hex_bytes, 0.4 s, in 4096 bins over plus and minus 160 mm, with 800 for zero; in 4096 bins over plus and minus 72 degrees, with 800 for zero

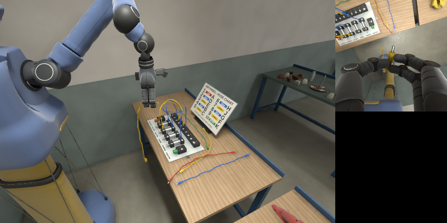R -88 405 652, 1 100 0, 4 0 -100, 2, tips 0 -16 159, 15 14 160, -15 3 161. Base. Camera 1847, -1 57 82, 100 2 0

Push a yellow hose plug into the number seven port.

800800800800800800FFF800800800800800800800800800800800800
